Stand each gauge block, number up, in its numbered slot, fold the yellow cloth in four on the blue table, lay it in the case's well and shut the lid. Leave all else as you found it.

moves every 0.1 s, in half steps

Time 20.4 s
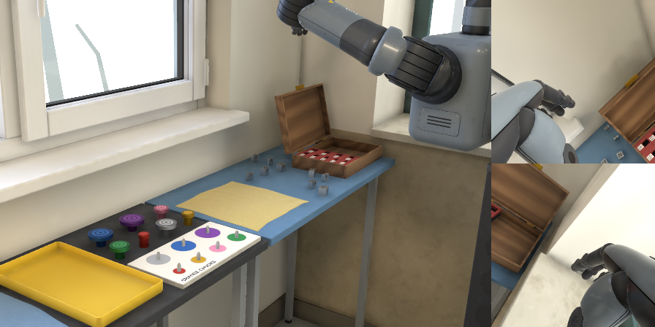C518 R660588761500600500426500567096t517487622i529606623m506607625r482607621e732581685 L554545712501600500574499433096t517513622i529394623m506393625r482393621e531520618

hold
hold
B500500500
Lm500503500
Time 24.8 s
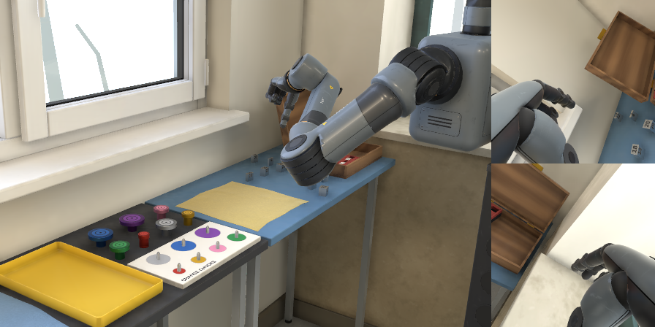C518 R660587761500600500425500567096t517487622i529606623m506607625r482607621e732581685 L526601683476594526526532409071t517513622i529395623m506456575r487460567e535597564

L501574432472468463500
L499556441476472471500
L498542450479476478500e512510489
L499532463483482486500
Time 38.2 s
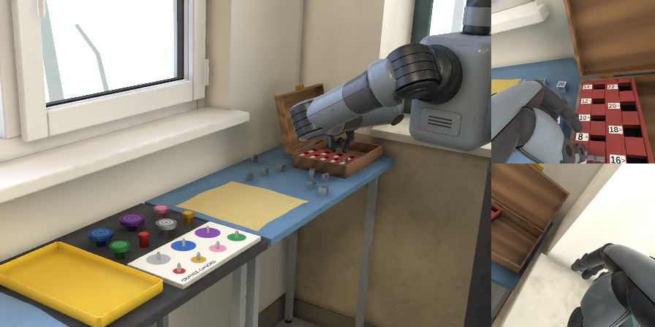C518 R660587761500600500425500567096t517487622i529606623m506607625r482607621e732581685 L575634714509595529599494489006t517469624i525437625m506456575r487460566e541588625

L463504508495530521500t500501500
L463504508495532521500i500499500
L460502509495532518500t500501500
L458504508495530518500t500502500i500498500
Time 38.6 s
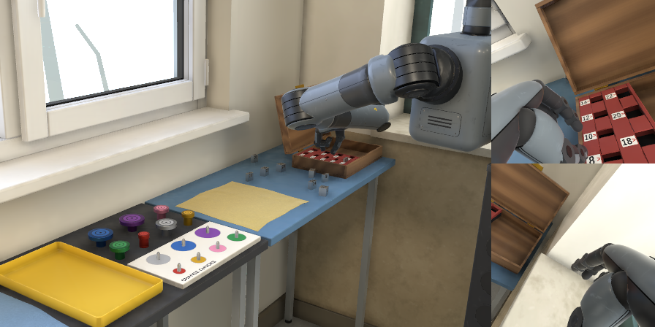C518 R660587761500600500425500567096t517487622i529606623m506607625r482607621e732581685 L566635716501597523594508466007t517470624i525437625m506456575r487460566e536582623

L457504507495530521500
L455504505495530521500e474468485
L453504504496530519500i500499500e474466482
L451504505495530518500t500501500i500499500
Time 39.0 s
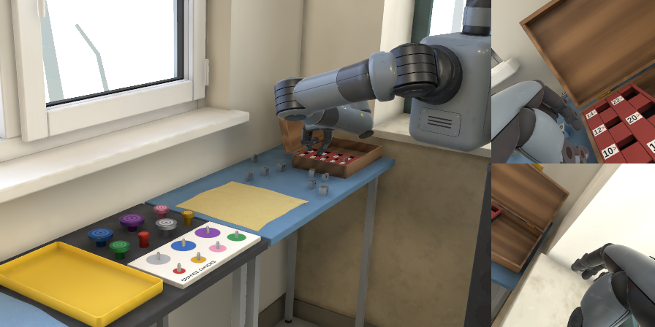C518 R660588761500600500425500567096t517487622i529606623m506607625r482607621e732581685 L557636717492597521583518447010t517472624i525436625m506456575r487460566e530575620

L449504504494530520500i500499500
L449504504494532520500t500502500i500498500
L448504505496532519500
L446506504496530519500t500502500
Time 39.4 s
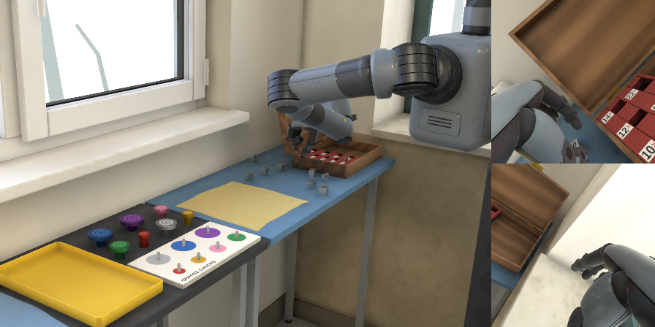C518 R660588761500600500425500567096t517487622i529606623m506607625r482607621e732581685 L544637718481596520562528426012t517474624i525434625m506456575r487460566e526570615

L447506502494530520500e483470479
L447504502494530520500t500501500i500499500
L451504505496530519500
L453504504496532519500t500501500i500498500
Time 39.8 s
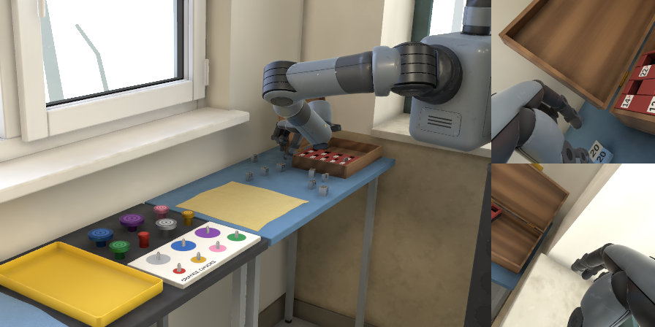C518 R660587761500600500425500567096t517487622i529606623m506607625r482607621e732581685 L533638719472594521541531415014t517475624i525433625m506456575r487460566e523565611

L456504504494532520500i500499500
L461506504494530520500t500502500i500499500
L464506507496530519500i500499500e496490492
L468506507495530518500t500502500i500498500
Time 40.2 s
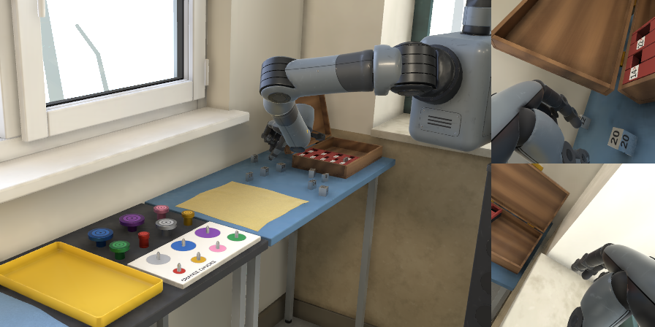C518 R660587761500600500425500567096t517487622i529606623m506607625r482607621e732581685 L523639721462589526511532406016t517476624i526431625m506456575r487460566e521562608

L473504508495530518500i500499500
L477506509495532521500t500502500i500499500
L482506509495532521500i500499500
L485506511495530518500
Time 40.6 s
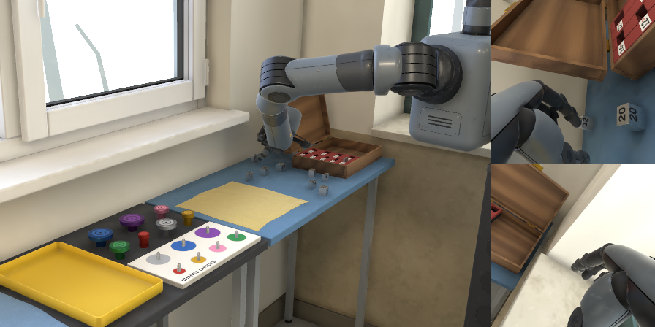C518 R660587761500600500425500567096t517487622i529606623m506607625r482607621e732581685 L517640723455584532484527405019t516478624i526430625m506456575r487460566e521562608

L485506514495530518500i500499500
L486504520495530518500t500501500i500499500
L484504530495530518500i500499500
L480504540496526517500
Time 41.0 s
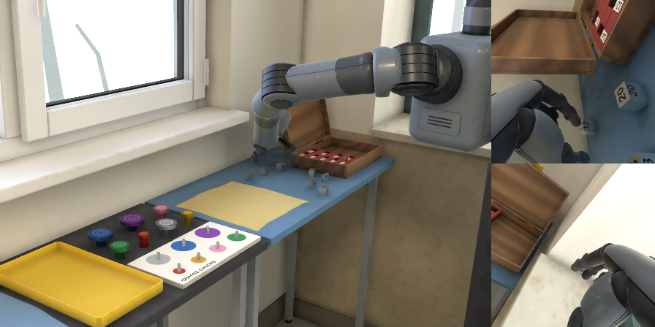C518 R660587761500600500425500567096t517487622i529606623m506607625r482607621e732581685 L514640727452579538462521410020t516479624i526429625m506456575r487460566e523567609

L482504544498516511500
L487502540
L493498524
L498498506500500500500
